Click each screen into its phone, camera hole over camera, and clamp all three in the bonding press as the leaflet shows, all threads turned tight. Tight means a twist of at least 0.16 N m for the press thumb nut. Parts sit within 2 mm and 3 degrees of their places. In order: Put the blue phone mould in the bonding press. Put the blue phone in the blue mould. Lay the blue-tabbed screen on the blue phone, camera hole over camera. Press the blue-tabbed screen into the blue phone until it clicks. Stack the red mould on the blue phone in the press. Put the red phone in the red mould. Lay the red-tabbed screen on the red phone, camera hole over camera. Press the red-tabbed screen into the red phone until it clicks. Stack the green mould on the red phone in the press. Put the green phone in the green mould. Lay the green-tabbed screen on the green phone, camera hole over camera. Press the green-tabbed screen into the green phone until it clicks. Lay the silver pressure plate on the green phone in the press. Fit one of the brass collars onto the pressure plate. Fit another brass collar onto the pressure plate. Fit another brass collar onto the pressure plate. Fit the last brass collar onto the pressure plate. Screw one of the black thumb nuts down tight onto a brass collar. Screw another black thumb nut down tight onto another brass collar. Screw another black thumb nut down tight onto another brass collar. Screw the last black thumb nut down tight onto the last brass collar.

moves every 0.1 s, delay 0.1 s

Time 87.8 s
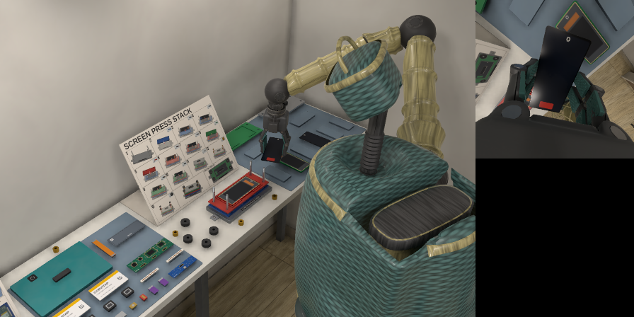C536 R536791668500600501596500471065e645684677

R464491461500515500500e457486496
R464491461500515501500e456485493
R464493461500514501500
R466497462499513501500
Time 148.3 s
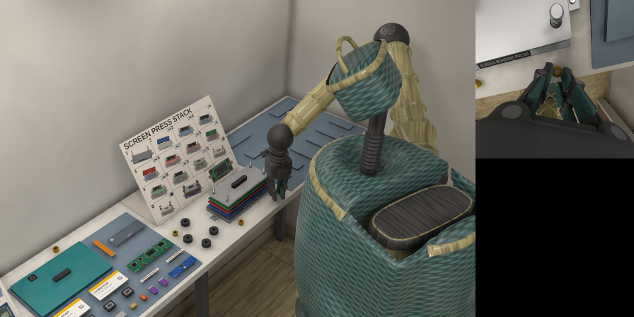C536 R538812634500600500594500533017e630693682

R497454502e518480491
R490463510
R482474519
R473484528
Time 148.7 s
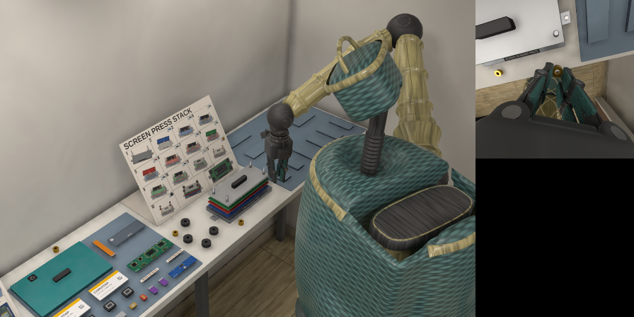C536 R537793635500600500594500533017e637684678

R467490534
R467493534
R471496530
R480504521
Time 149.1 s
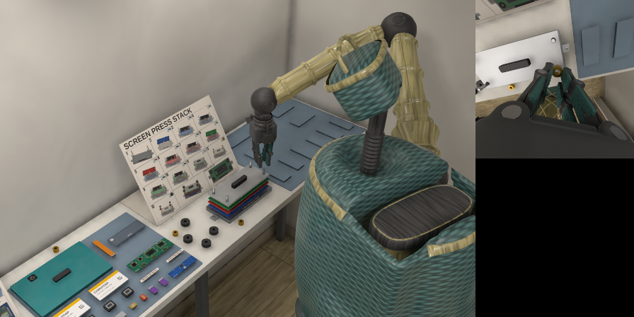C536 R524788649501600499594499533017e631684678

R488512512
R495513505e495511505
R498508502e499507503
R500504500
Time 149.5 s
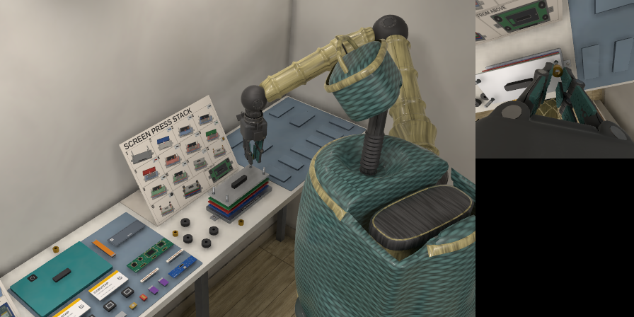C536 R518791655500600500594500533017e626687680

hold
hold
hold
hold
hold
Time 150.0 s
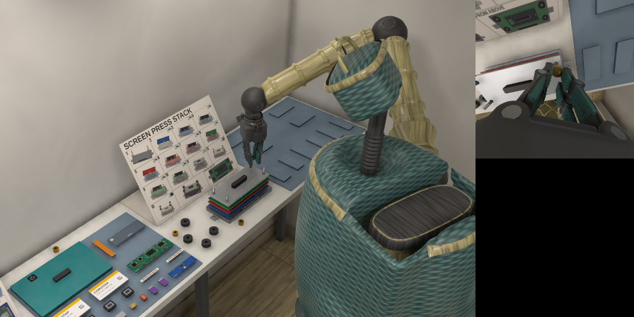C536 R518792656500600500594500533017e626688680

hold
R499501499
R499503500
R499504500
R500504500
R500504499
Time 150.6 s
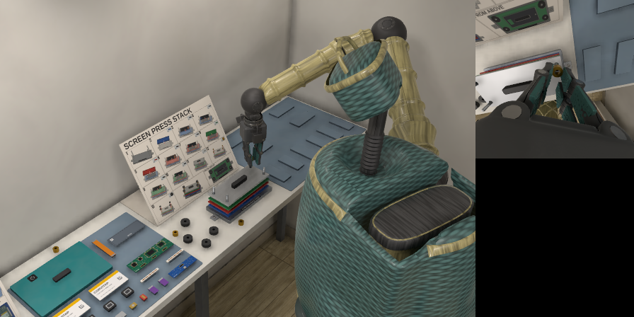C536 R517794656500600500594500533017e625688680

R500504499
hold
hold
hold
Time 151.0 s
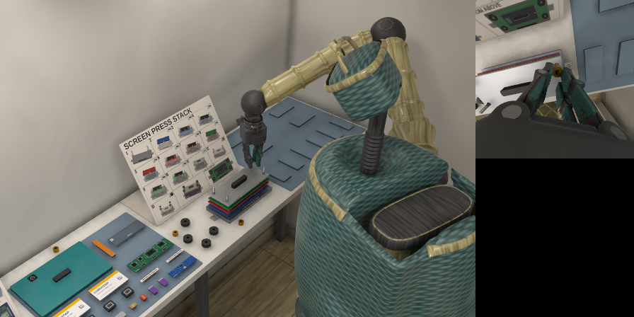C536 R517795655500600500594500533017e625689680

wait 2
R500504500
R500507500
R500510500
R500511500
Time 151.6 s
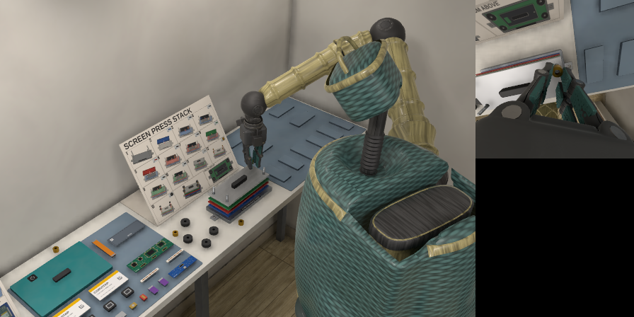C536 R517797656500600500594500533017e624690681

R500509499
R500506499
hold
R500500500500500500512
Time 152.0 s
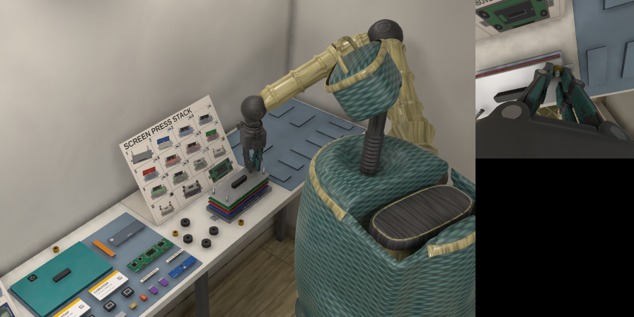C536 R517800655500600500594500533017e623691681

hold
hold
hold
hold
hold
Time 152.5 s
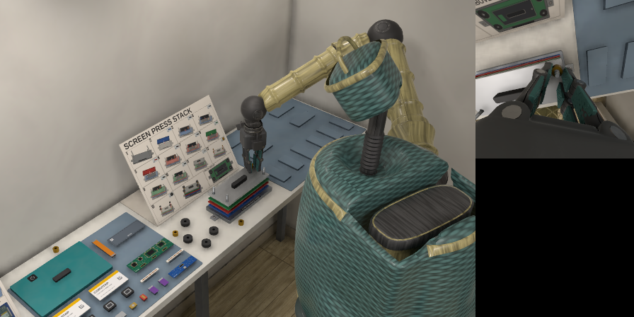C536 R517800656500600500594500533029e623691681

hold
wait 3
R499494500
R499486499
R500473497
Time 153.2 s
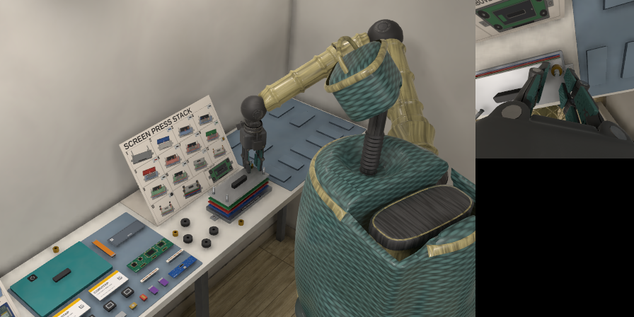C536 R517800656500600500594500533029e623691681

R500465494500499500503
R498467486500498500500
R496477477500497500500
R494492466500495499500e486493497
